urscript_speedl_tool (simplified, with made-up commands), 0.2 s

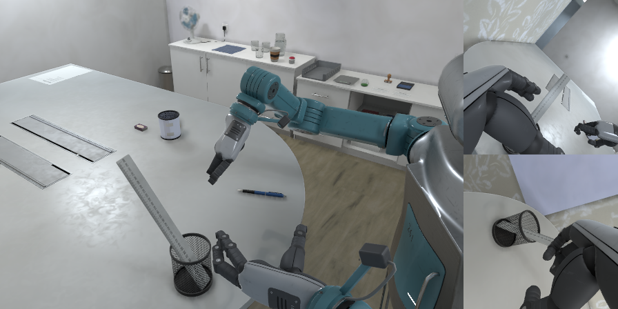R -37 462 681, -37 92 14, -36 0 -93, 27, tips 16 18 107, 16 76 108, 6 43 74. L 39 373 392, -4 12 99, 99 -10 5, 96, tips 15 12 123, 21 -106 124, 4 -106 125. Camera 642, -1 51 86, 100 1 0

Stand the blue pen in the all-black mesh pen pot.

right: speedl(in_tool([0.049, -0.228, 0.060, -0.05, 0.67, -0.13]), a=5)
right: rq_move(183)
right: set_thumb([0.000, 0.000, 0.000])
right: set_index([0.000, 0.000, 0.000])
right: set_middle([0.000, 0.000, 0.000])
left: speedl(in_tool([0.000, 0.000, 0.000, 0.00, 0.00, 0.00]), a=5)
left: rq_move(0)
left: set_thumb([0.000, 0.000, 0.000])
left: set_index([0.000, 0.000, 0.000])
left: set_middle([0.000, 0.000, 0.000])
